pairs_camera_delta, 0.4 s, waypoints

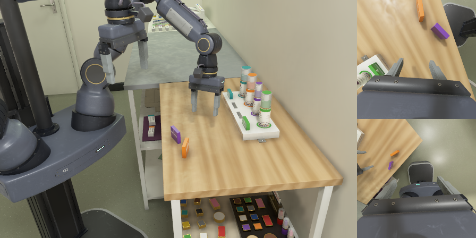R -128 -122 769, 5 88 48, -59 41 -69, 110. L 91 -30 1044, -3 94 34, -87 -19 45, 70. Base. Camera 564, -5 -88 -48

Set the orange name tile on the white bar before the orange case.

R: position x=+0 y=+0 z=+0 rotation rx=+0.0 ry=+0.0 rz=+0.0 | L: position x=-43 y=+41 z=-69 rotation rx=+2.5 ry=+38.8 rz=+21.2 | base forward=+0 left=+0 turn_left=+0.0
